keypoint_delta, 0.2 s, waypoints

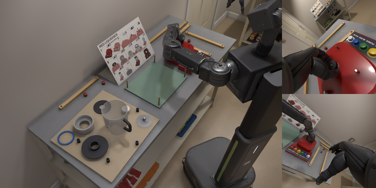R 543 765 1359, 0 100 0, -69 0 72, 81, tips 13 -10 103, 18 89 104, 3 90 105, -11 90 102, -24 88 86. L 257 1091 1453, -3 100 -2, -59 -3 -81, 33, tips 21 -18 104, 18 -67 106, 3 -60 104, -8 -35 47, -18 -34 44. Base. Camera 2051, -1 74 67, 100 1 0

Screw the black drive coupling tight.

R499500501500500499500501499t500500500i500500500r500500500 L499500497524501488487498518t493504501i502502500m502495501r500501504l500501503 B500500500
